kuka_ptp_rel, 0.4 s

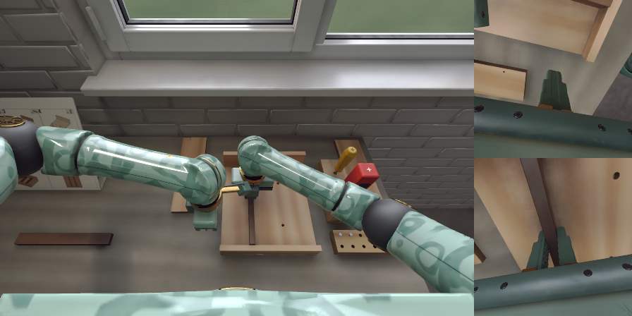R joints 41 11 -64 82 73 -110 -86, 412 -42 47, 0 0 -100, -1 -100 0, 14. L joints 73 24 -107 113 87 -90 33, 316 67 107, 0 1 -100, -100 0 0, 0. Torso joints 397. Base. Head 0 55. Camera 116 0 664, 58 0 -82, 0 -100 0

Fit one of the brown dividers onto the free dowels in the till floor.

R: PTP_REL {A1 0.43, A2 0.85, A3 0.26, A4 2.92, A5 2.05, A6 -2.73, A7 2.20}
R: GRIP(26.4)
L: PTP_REL {A1 0.05, A2 -0.04, A3 -0.13, A4 0.44, A5 -0.16, A6 -0.20, A7 0.60}
